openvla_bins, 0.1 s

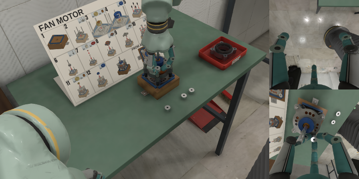R 75 -72 823, 7 69 72, 49 61 -63, 19, tips 0 -17 147, 16 8 147, -14 9 146. L -93 222 413, 8 69 72, 35 -70 63, 142, tips 0 82 147, 71 -41 147, -71 -41 147. Base. Camera 676, -7 -69 -72

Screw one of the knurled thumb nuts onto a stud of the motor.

128 128 127 125 97 95 35 128 128 128 128 128 128 128 128 128 128 128 128 128 128 128 255 128 128 128 128 128 128 128 128 128 128 128 128
